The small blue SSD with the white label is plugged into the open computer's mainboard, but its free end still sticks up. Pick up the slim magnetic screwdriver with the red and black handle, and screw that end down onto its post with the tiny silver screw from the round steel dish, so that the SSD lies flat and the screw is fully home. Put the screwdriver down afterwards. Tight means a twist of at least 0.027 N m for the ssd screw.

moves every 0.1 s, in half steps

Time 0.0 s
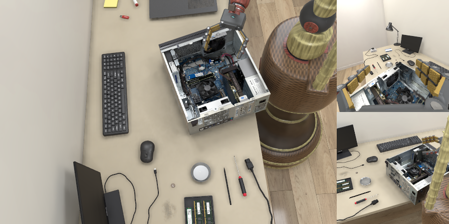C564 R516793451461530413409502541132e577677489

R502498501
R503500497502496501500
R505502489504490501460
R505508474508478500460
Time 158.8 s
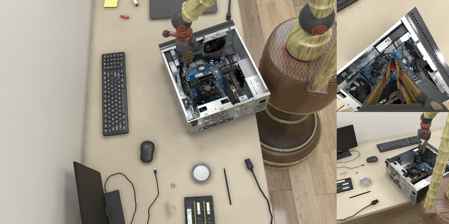C564 R480830471500600500529500596014e554687470

R501496502500500500500
hold
hold
R502500501
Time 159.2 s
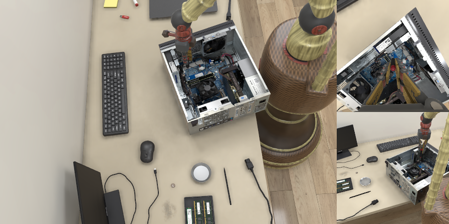C564 R479830471500600500529500596014e555688470

hold
R504502501
R504500501
R504500501
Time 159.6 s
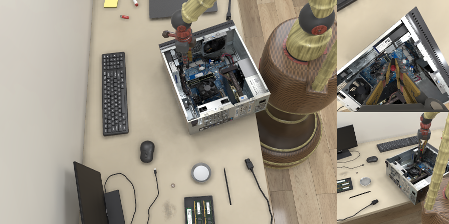C564 R479831471500600500529500596014e554688470

hold
hold
R502500501500526500500
R501500502500552500500
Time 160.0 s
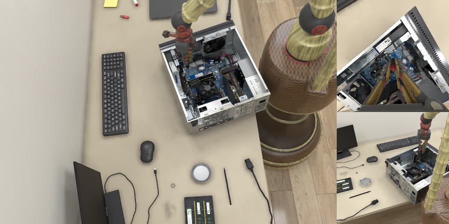C564 R479831471500600500535500594014e554688469

R501500502500576500500
R501500502500590500500
R501500502500598500500
R501498502500600500500
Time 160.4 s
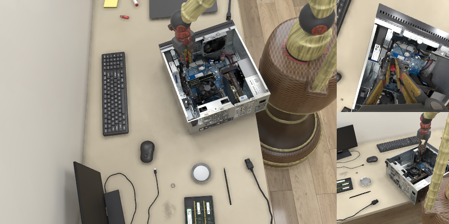C564 R479831471500600500582500557014e554688470

R501498502500600500500
R501500502500600500500
R501500502500600500500
R503498503499600502500
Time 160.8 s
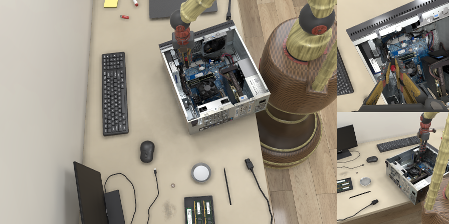C564 R479831472501600500599499490014e553688470

R503498503499600502500
R503498503500600500500
R503498503500598500500
R503498503500598500500
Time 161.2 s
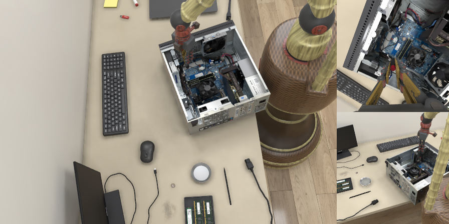C564 R479831472500600500569500428014e553688470

R503498503500598500500
R503498503500598500500
R503498503500598500500
R503498503500600500500
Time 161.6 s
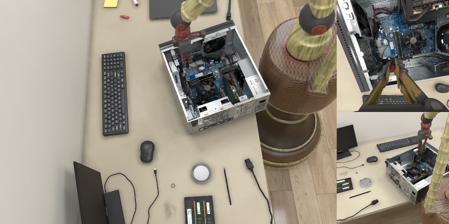C564 R479831472500600500506500400014e553688470

R504498501502600501500
R504498501502598501500
R504498501500598500500
R504498501500598500500
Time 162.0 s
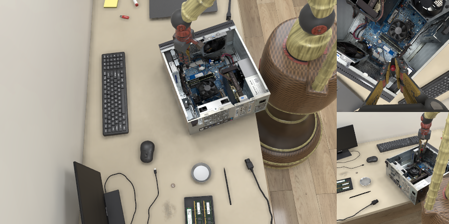C564 R480831472500600500439500421014e553688470

R504498501500598500500
R504498501502598501500
R502498501502600501500
R502498499500598500500
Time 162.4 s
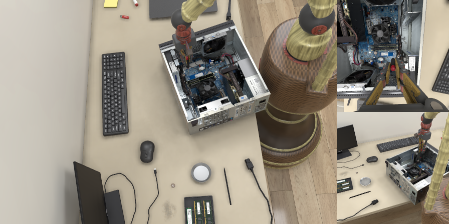C564 R480831472500600500402500479014e553687470

R502498499499598502500
R502498501499598502500
R502498501500600500500
R502498501500600500500
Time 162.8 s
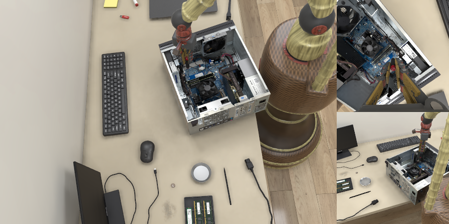C564 R480831472500600500412500548014e553687470

R502498501502598501500
R502498501502596501500
R502498501500584500500
R502498501500568500500
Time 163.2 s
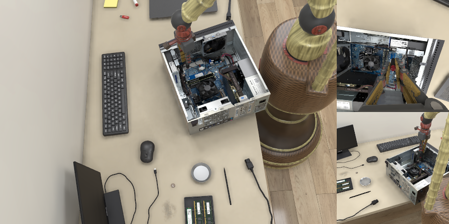C564 R480831471500600500461500592014e553687470

R502498501500540500500
hold
hold
hold
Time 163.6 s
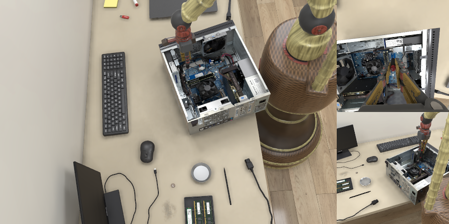C564 R479831471500600500477500597014e553687470

R504496501
R504492501
hold
R502490501500496500500
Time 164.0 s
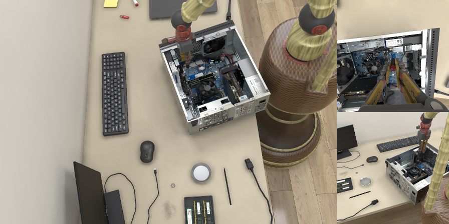C564 R480830471500600500477500597014e554687470

R502494501500472500500
R501494502500442500500
R503496503500414500500
R503496503498396501500
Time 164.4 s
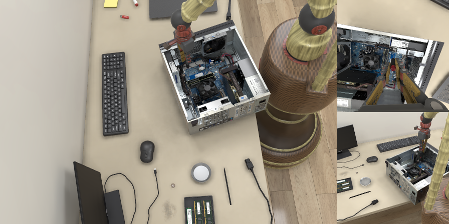C564 R480830471500600500444500583014e554687470

R503496503498388501500
R503496503500386500500
R501496504500384500500
R501498502500384500500
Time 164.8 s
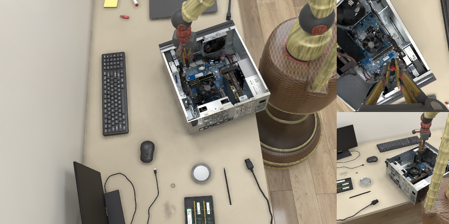C564 R480830472500600500401500516014e554687470

R501498502498386499500
R501496502498386499500
R501496504498384499500
R501496502500384500500
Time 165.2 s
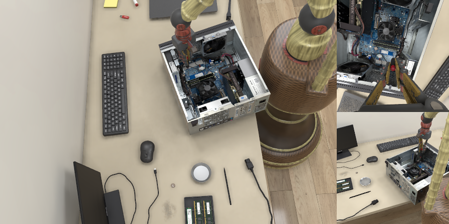C564 R479830472500600500421500438014e553687470

R501498502499384502500
R500496500499386502500
R501498502500386500500
R500496500500384500500
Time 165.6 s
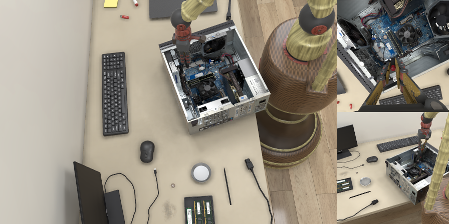C564 R479830472500600500492500400014e553687470

R500498500500384500500
R500496500500384500500
R502498501498386499500
R502496501498386499500
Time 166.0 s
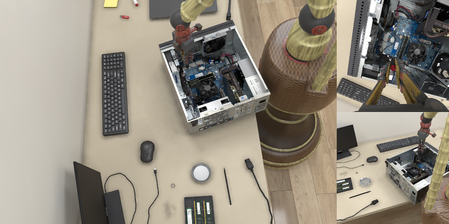C564 R479830472500600500568500426014e553687470

R504498501500384500500
R502496499499384502500
R502496499500384500500
R502496499500386500500
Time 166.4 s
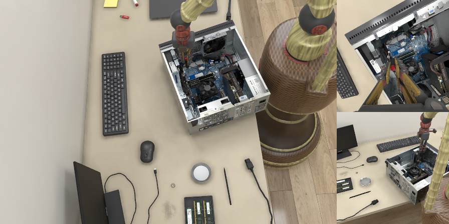C564 R479830471500600500600500500014e553687470

R504498501498386499500
R504498501498384499500
R504496501498384501500
R504496499499390502500
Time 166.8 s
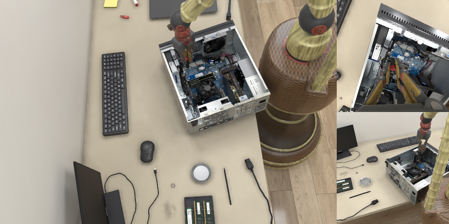C564 R479830471500600500568500574014e553687470

R504496501499416502500
R504496501500446500500
R503496503500474500500
hold
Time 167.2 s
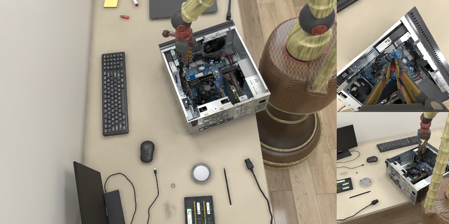C564 R479830471500600500530500595014e553686470

R502498501500498500500
hold
hold
hold
hold
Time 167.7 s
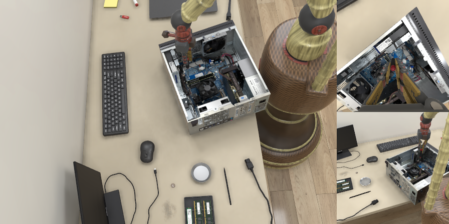C564 R479830471500600500529500596014e553686469

R503498503
R503502503
hold
R502500501
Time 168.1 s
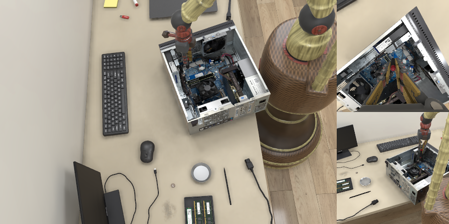C564 R479831471500600500529500596014e553687470

hold
hold
R502500501500526500500
R502500501500554500500
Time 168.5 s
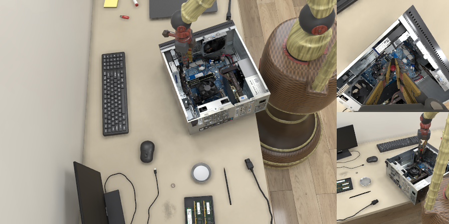C564 R479831471500600501540499591014e552687469

R501500502500576500500
R501500502500590500500
R501500502500598500500
R501500502500600500500
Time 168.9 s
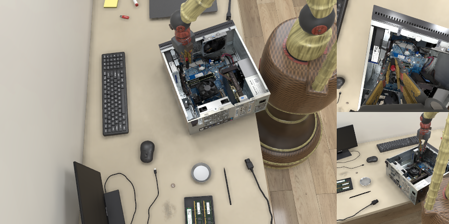C564 R479831471500600500587499550014e552687470

R503500503499600502500
R503500503499600502500
R503498503500600500500
R501500502500600500500
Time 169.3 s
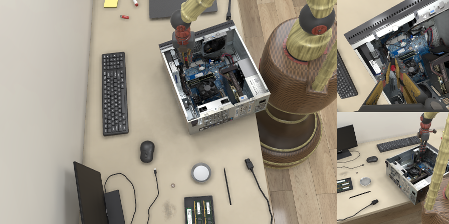C564 R479831472500600500598500481014e552687470

R501500502500600500500
R501498502500600500500
R503498503500598500500
R503500503500598500500
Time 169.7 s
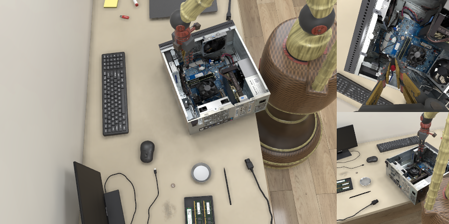C564 R479831472500600500563500422014e552687470

R503498503500598500500
R503498503500600500500
R504500501502600501500
R506498502502598501500
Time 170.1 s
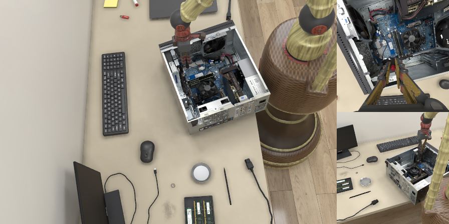C564 R479831472501600500496500400014e552687470

R506498502500598500500
R505498504499598502500
R504498501500598500500
R504498501500598500500
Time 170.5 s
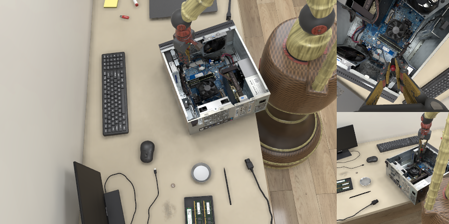C564 R480831472500600500433500426014e552686470

R504498499500598500500
R504498501502600501500
R504498501502600501500
R502498501500598500500
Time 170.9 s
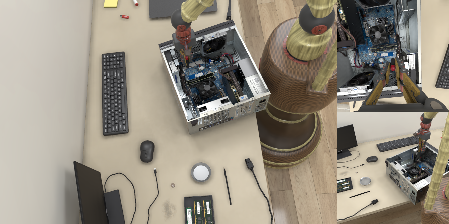C564 R480831472500600500401500488014e552686470

R502498499500598500500
R502498499500598500500
R504498499500598500500
R504498501499598502500
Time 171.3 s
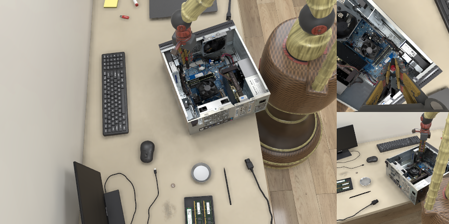C564 R480831471500600500416500555014e552686470

R502498501502600501500
R502498501502596501500
R500500500500584500500
R502500501500568500500
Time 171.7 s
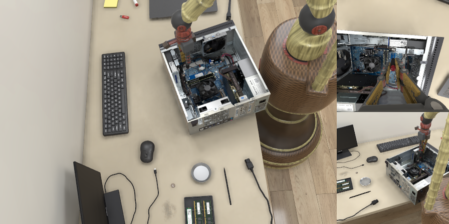C564 R480831471500600500466500594014e552686470

R502498501500540500500
hold
R504500501500502500500
hold
hold
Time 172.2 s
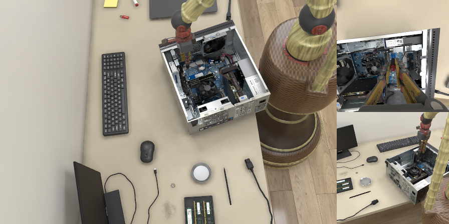C564 R480831471500600500477500597014e552686470

R503496503
R503494503
R502492501
R502490501500496500500
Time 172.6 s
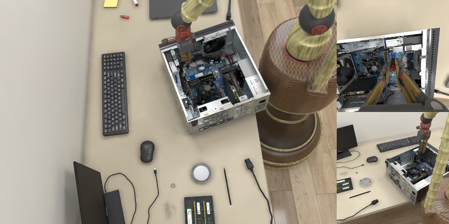C564 R480831471500600500477500597014e553686470

R502492501500472500500
R503494503499442502500
R503496503498414501500
R503496503498396499500
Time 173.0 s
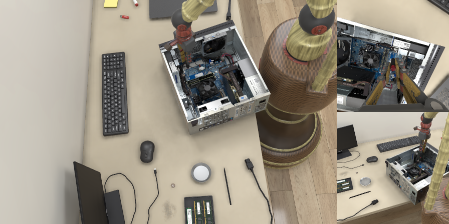C564 R480830471500600500436500577014e553686470

R501498502500388500500
R501498502500384500500
R503498503500384500500
R503496505498386499500
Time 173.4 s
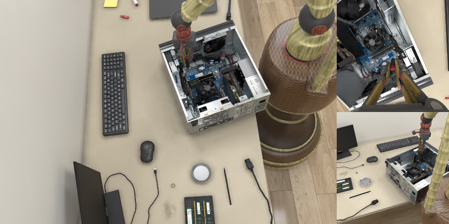C564 R480830472500600500400500505014e553686470

R503496505498386499500
R501496502498384499500
R499496502499384502500
R499496502499386502500
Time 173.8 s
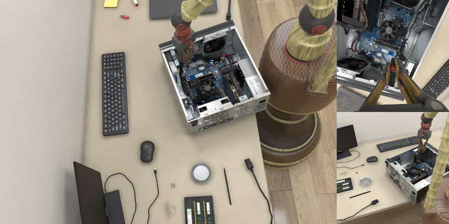C564 R479830472500600500428500430014e553686470

R501498502500386500500
R501498502500384500500
R500498500500384500500
R500496500500384500500
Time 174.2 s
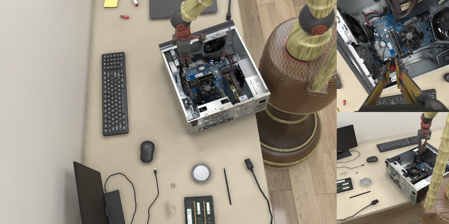C564 R479830472500600500502500400014e552686470

R502496501500384500500
R502496501498386499500
R502498501498386499500
R500498500500384500500
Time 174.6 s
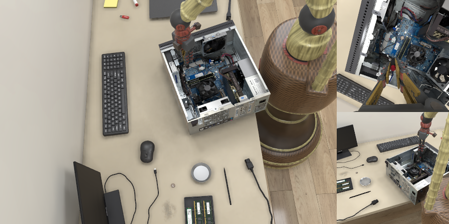C564 R479830472500600500575500434014e552686470

R502496501500384500500
R502496499500386500500
R504496499498386501500
R504498499498384501500
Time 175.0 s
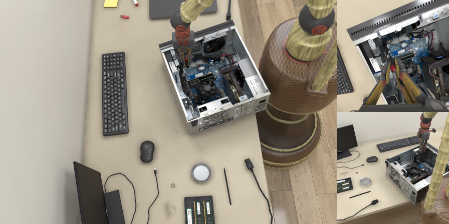C564 R479830471500600500599500510014e552686470

R504496501500384500500
R504496501500384500500
R502496501500386500500
R504498501498390499500
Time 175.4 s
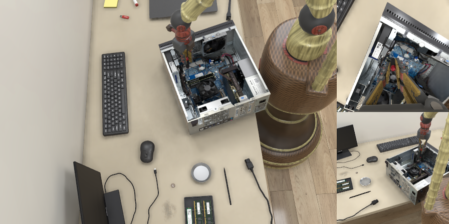C564 R479830471500600500560500580014e552686470

R504496501498416499500
R504496501499446502500
R502496501499474502500
R504496501500490500500
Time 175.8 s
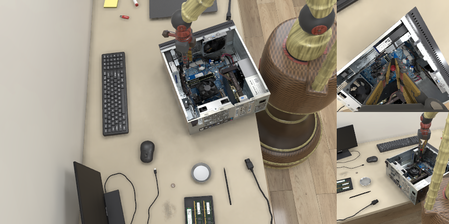C564 R479830471500600500530500596014e552686470

hold
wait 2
R502498501
R502500501
R502502501
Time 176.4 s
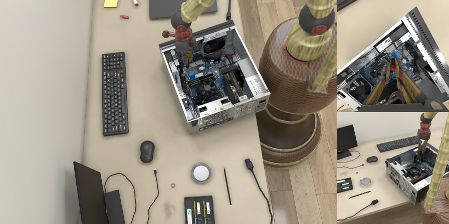C564 R479831471500600500529500596014e552686470

R502502501
hold
hold
R503500503
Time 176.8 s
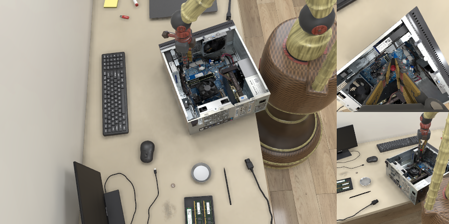C564 R479831471500600500529500596014e552686469

hold
hold
hold
hold
R502500501500526500500
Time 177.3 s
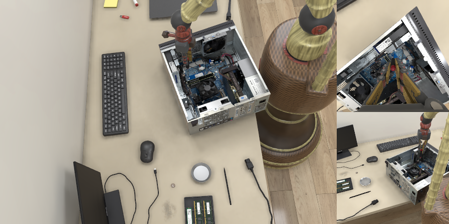C564 R479831471500600500531500595014e552686470

R502500501500554500500
R502500501500576500500
R503500503500590500500
R503500503500598500500
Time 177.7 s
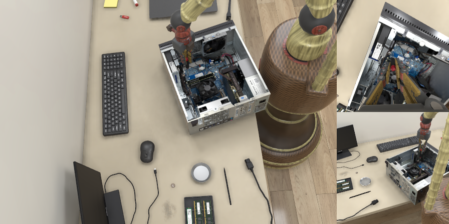C564 R479831471500600500577500564014e552686470

R503500503500600500500
R503500503500600500500
R503500503500600500500
R503500503500600500500
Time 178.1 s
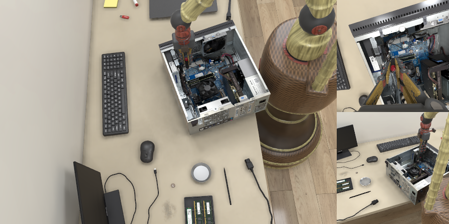C564 R479831471500600500600500499014e552686470

R503500503500600500500
R503500503501600498500
R503500503501600498500
R503500503500600500500
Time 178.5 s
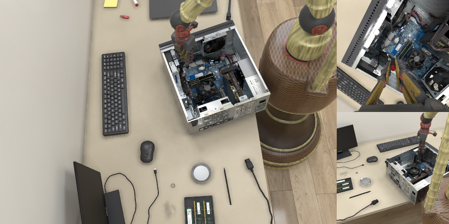C564 R479831472500600500576500435014e551686470

R503500503500600500500
R505500504500602500500
R505500504500602500500
R505500504500600500500
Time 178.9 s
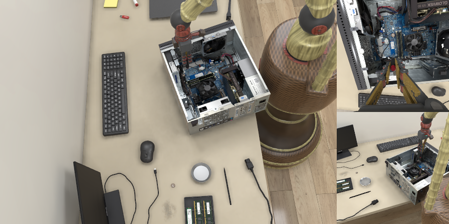C564 R479831472500600500514500401014e551686470

R506500502500600500500
R506500502500600500500
R506500502500600500500
R504500501500600500500
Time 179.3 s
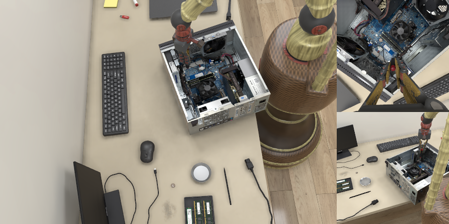C564 R479831472500600500447500415014e552686470

R504500501500600500500
R504500501500600500500
R506500500500600500500
R506500500502600501500
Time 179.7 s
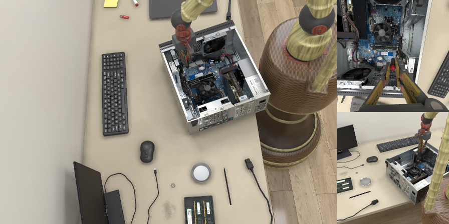C564 R480831472500600500405500470014e552686470

R504500499502600501500
R504500501500600500500
R504500501500600500500
R504500501500600500500
